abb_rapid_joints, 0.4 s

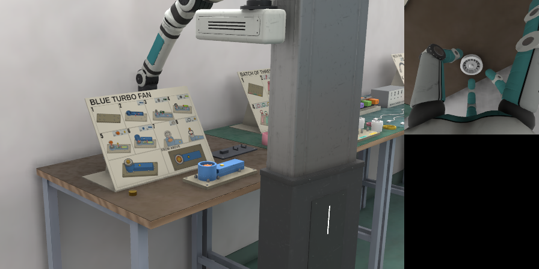R joints -5 94 48 0 38 -2, 688 58 27, -1 0 -100, 99 11 -1, 64, tips 0 -40 146, 113 -36 129, 24 32 147, -24 33 147, -113 -37 129. Torso joints 969. Base. Camera -951 1024 518, 78 -58 -24, -60 -80 1
MoveAbsJ [-5.1,93.7,48.3,0.4,38.3,-1.8], vmax, fine, tool0;
g_MoveTo 64.4;
Set_thumb [0.0,-40.0,146.5];
Set_index [112.8,-36.5,129.1];
Set_middle [23.6,32.1,146.9];
Set_ring [-23.9,33.0,146.7];
Set_little [-112.6,-36.9,129.2];
Set_torso [969.2];
Set_base [0.0,0.0,0.0];

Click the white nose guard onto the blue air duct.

MoveAbsJ [-5.1,95.2,46.5,0.4,38.4,-1.8], vmax, fine, tool0;
g_MoveTo 49.8;
Set_thumb [0.0,-32.0,146.5];
Set_index [112.9,-36.4,129.0];
Set_middle [19.0,25.9,146.9];
Set_ring [-19.3,26.8,146.7];
Set_little [-112.0,-36.9,129.2];
Set_base [-0.1,0.0,0.0];
